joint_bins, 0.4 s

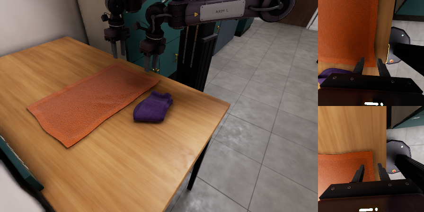R joints -30 6 -22 115 37 -78 63, 282 -152 861, 7 2 -100, -97 -21 -7, 40. L joints -19 23 -44 114 -8 -78 -22, 241 39 862, 9 -8 -99, -98 -21 -7, 39. Torso joints 889. Base. Camera 636 546 1227, -49 -55 -68, -76 65 2

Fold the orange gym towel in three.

129 117 134 115 123 138 126 92 131 129 124 117 128 138 128 90 128 128 128 128
